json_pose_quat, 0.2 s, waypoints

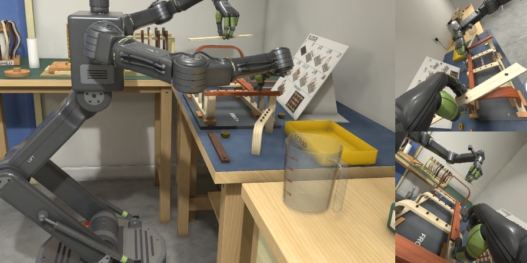R 535 -147 962, 0 50 -86, -1 86 50, 24, tips 17 19 106, 16 74 107, 6 43 74, -10 41 66, -21 39 59. L 492 166 1094, 1 -2 -100, -37 93 -2, 21, tips 15 -28 124, 24 -63 126, 6 -64 125, -10 -42 56, -22 -42 51. Base. Camera 120 -1477 1264, 16 93 -33, 99 -16 4
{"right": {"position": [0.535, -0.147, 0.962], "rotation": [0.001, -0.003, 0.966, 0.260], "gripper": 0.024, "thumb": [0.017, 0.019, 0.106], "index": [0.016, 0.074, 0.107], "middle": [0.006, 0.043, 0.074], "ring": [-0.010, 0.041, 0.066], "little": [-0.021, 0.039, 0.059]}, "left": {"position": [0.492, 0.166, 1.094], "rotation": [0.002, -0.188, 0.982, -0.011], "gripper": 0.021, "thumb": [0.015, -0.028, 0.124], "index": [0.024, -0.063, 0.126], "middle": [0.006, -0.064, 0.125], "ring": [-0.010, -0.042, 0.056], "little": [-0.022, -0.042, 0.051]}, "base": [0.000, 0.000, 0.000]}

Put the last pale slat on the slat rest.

{"right": {"position": [0.535, -0.147, 0.963], "thumb": [0.016, 0.019, 0.106], "middle": [0.006, 0.044, 0.073], "little": [-0.021, 0.039, 0.060]}, "left": {"position": [0.485, 0.216, 1.072], "rotation": [0.000, -0.119, 0.993, -0.007], "gripper": 0.006, "thumb": [0.017, -0.047, 0.118], "index": [0.022, -0.052, 0.122], "middle": [0.006, -0.055, 0.122]}}
